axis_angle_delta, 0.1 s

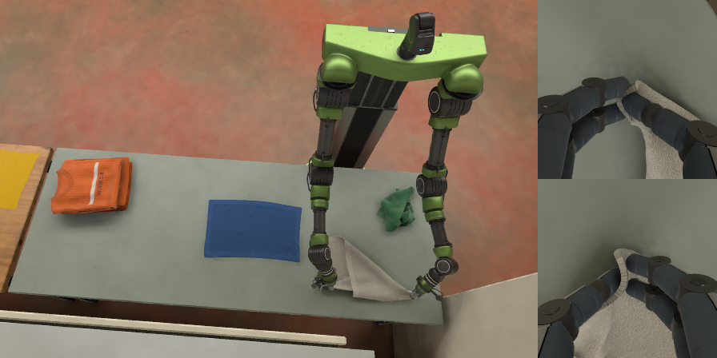R 717 -151 845, 20 0 -98, -69 -71 -14, 0, tips 0 -10 146, 12 7 148, -12 5 148. L 717 269 846, 21 0 -98, 63 -76 14, 0, tips 0 4 140, 12 -6 144, -12 -6 144. Base. Camera 986 -404 2599, -40 -2 -91, -9 100 2

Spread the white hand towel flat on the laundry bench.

right position: 1.3 -0.1 -1.2; rotation: 0.10 0.83 -0.55 0.6; thumb: 0.0 3.0 -1.7; index: 0.0 -2.3 -1.3; middle: 0.0 -2.2 -1.2
left position: 1.2 0.0 -1.3; rotation: 0.27 0.95 -0.15 0.6; thumb: 0.0 -1.4 -0.8; index: 0.0 1.4 -0.7; middle: 0.0 1.3 -0.6
base: 0.0 0.0 0.0
